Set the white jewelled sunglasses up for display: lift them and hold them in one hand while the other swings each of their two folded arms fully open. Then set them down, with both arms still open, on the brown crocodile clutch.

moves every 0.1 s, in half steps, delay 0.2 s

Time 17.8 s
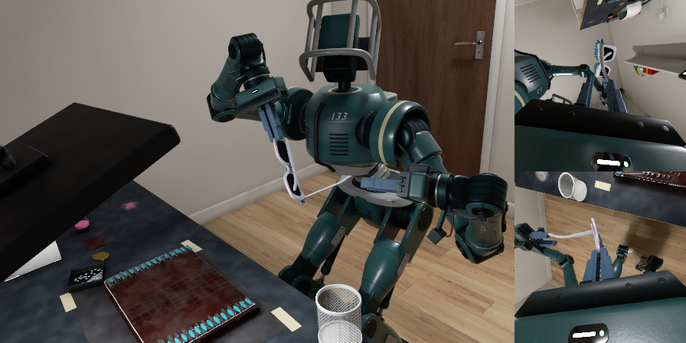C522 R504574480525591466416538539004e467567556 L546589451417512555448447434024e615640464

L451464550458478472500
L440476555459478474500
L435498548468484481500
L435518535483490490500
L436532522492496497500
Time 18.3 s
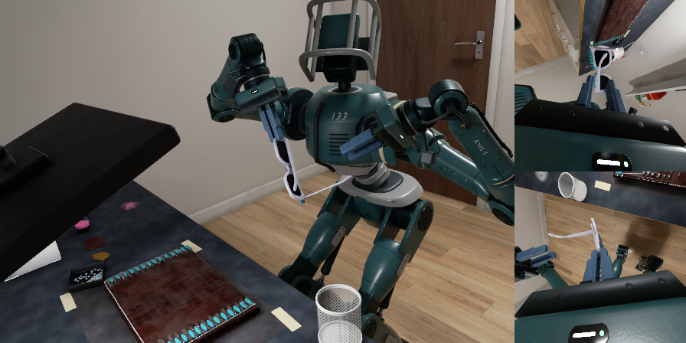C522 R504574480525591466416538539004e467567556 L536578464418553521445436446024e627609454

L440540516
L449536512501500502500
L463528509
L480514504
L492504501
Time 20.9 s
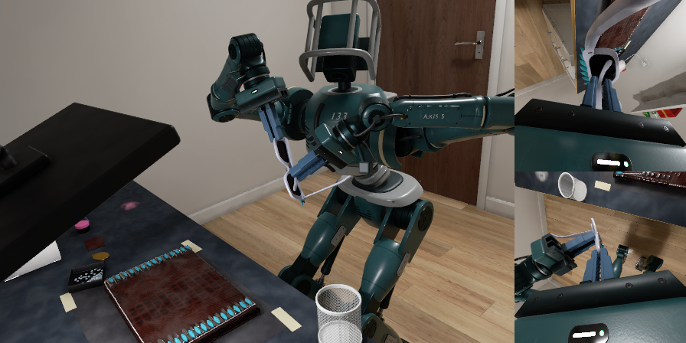C522 R504574480525591466416538539004e467567556 L511592472421560512443435450013e629566458

L500500500500500500497
hold
hold
hold
L507494497497498497500
L517488493493494492500
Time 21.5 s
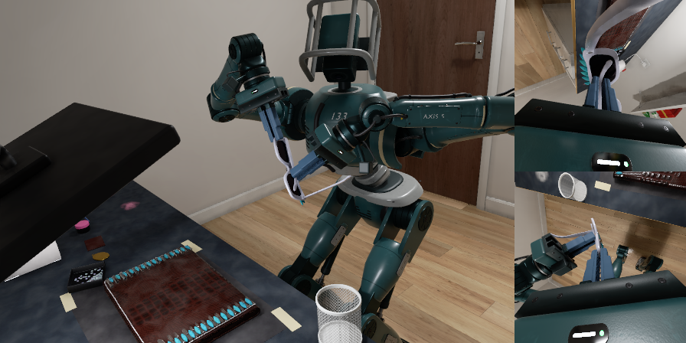C522 R504574480525591466416538539004e467567556 L511592472421560512443435449008e629566458

L527478493488492487500
L535468495487492484500
L533462497487492484500
L532458500486490482500
L528456504486490482500
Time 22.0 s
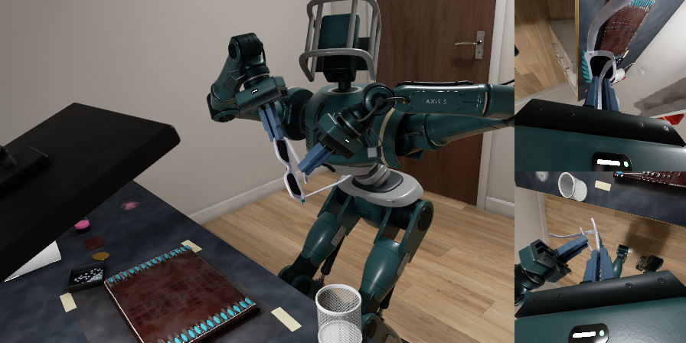C522 R504574480525591466416538539004e467567556 L517588470427568502440437451008e631561461

L523454508488490481500
L518452512488490481500
L513450516486490482500
L507450523486490482500e474444541
L504452524489490483500e466450533
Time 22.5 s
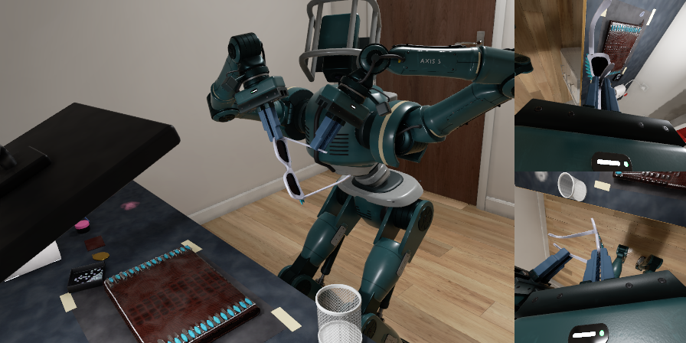C522 R504574480525591467416538540004e467567556 L525577471442580485433443452008e629546472

L496458523489490485500e462458524
L494464522490490487500e460464518
L492476518494494491500e468476511
L492486512498496494517e478486505
L494494507e487496501
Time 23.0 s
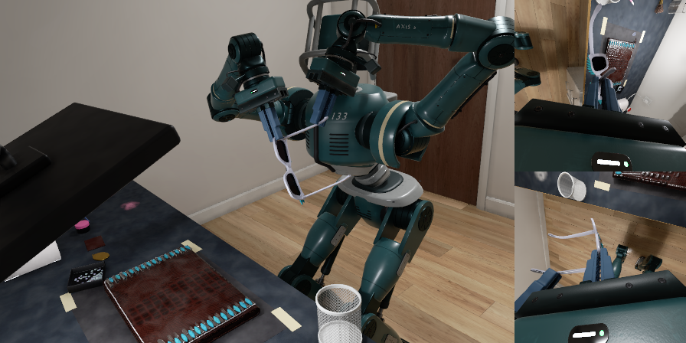C522 R504574480525591467416537539004e467567556 L526565477460586469428449453009e620532481

Le497500499
hold
L500498500
L505490502e498506490
L510478509e498508486
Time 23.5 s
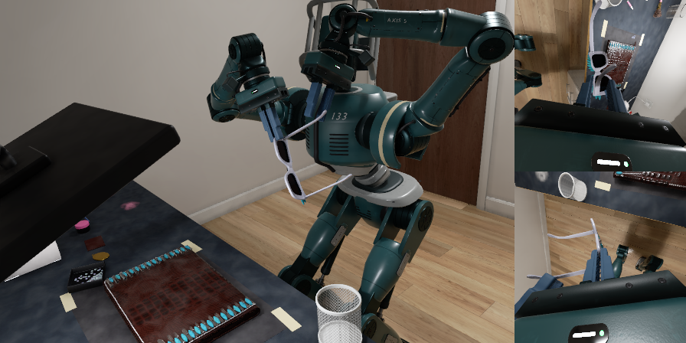C522 R504574480525591466416538539004e467567556 L525563479462587467428450452026e617530482

L516464513e500506489
L524452516e499506492
L533442517e504504498
L538436515
L544434512
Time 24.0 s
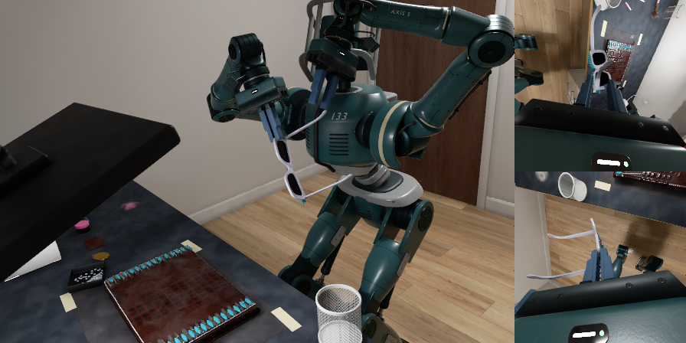C522 R504574480525591466416538539004e467568556 L529555482462586467428450452026e617532479

L546436512
L536450509
L524464505
L512482504
L504494500
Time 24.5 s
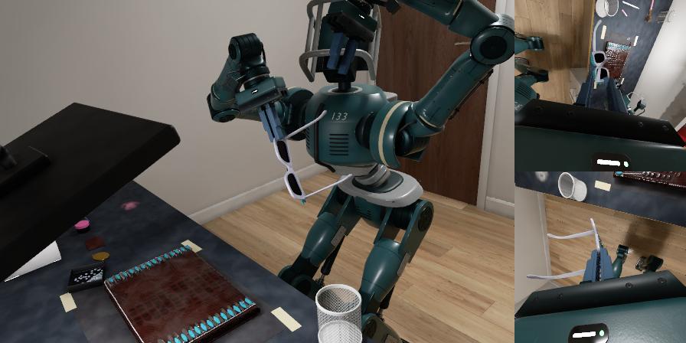C522 R504574480525591466416538539004e467568556 L540538485462586467428450452026e621531483

hold
hold
hold
R492504497500508496500
R482508492504516490500
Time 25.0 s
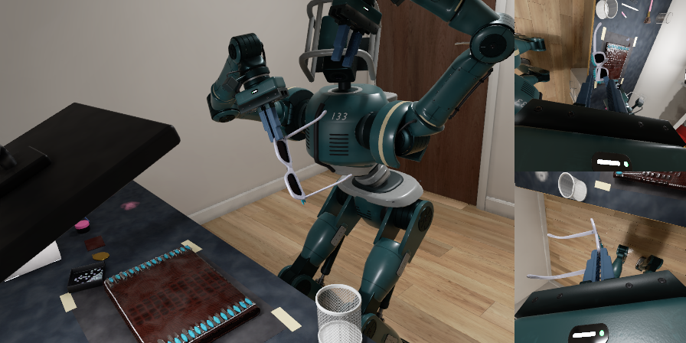C522 R504574480525591466416538539004e467567556 L542536485462586467428450452026e621531484

R468516489507526480500
R459522484510534472500
R452524483510540466500
R448528483511544463500
R446530483510544461500
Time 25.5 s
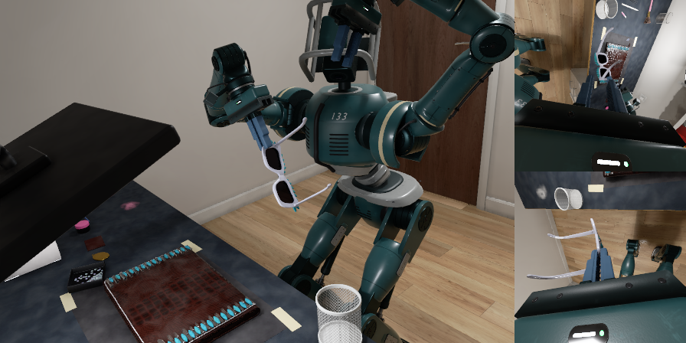C522 R496578477533588466435548559004e464571557 L542536485462586467428450452026e621531484

R446530483512544461500
R448528483512544461500
R448530483512544461500
R450530484512542461500
R450530484514542460500
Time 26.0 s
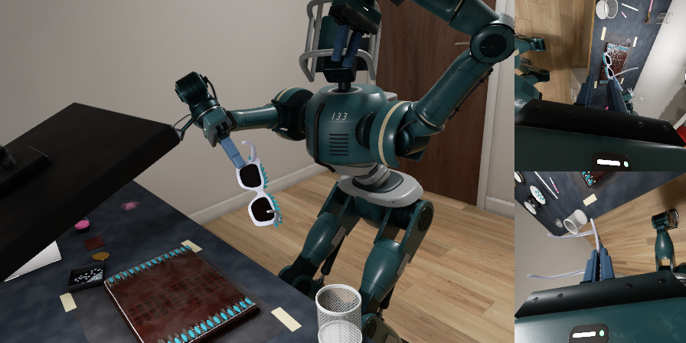C522 R481586473548577458487554583004e458581560 L542536485462586467428450452026e621531484

R451528481514542460500
R452528483514542460500
R452530483516542459500
R454530482516540459500
R456532483516540461500
